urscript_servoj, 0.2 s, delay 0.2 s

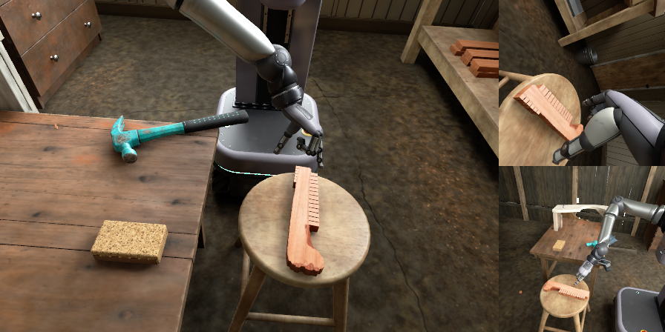R joints 98 24 53 108 29 33 -131, 480 56 512, 38 -13 -92, 35 94 1, 61, tips 12 -11 103, 13 87 105, 5 37 60, -9 34 54. Torso joints 456. Camera 974 -41 987, -69 -1 -72, -6 100 4
servoj([1.7021, 0.4133, 0.9189, 1.8872, 0.5135, 0.5745, -2.2921])
rq_move(63)
set_thumb([0.012, -0.011, 0.103])
set_index([0.013, 0.087, 0.105])
set_middle([0.005, 0.037, 0.060])
set_ring([-0.009, 0.034, 0.054])
set_torso([0.456])

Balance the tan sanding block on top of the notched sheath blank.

servoj([1.8717, 0.5295, 0.9296, 1.8998, 0.7809, 0.6853, -2.2526])
rq_move(65)
set_thumb([0.012, -0.011, 0.104])
set_index([0.013, 0.089, 0.104])
set_middle([0.005, 0.036, 0.062])
set_ring([-0.009, 0.034, 0.055])
set_torso([0.454])
